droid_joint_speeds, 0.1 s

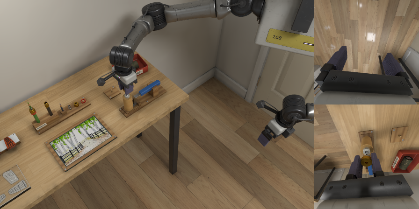R joints 33 73 -25 88 75 -98 -149, 455 -589 149, 0 0 -100, -44 -90 0, 26. L joints 66 24 -77 110 70 -90 137, 445 14 104, 3 -16 -99, -82 56 -11, 94. Torso joints 393. Base. Camera 1200 -133 1108, -58 -25 -78, -37 93 -2

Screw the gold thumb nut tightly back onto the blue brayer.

[-0.04, -0.01, -0.01, -0.02, -0.01, 0.05, -0.01, 1.00, 0.00, 0.00, 0.00, 0.00, 0.00, 0.00, 0.00, 0.00, 0.000, 0.000, 0.000, 0.00]
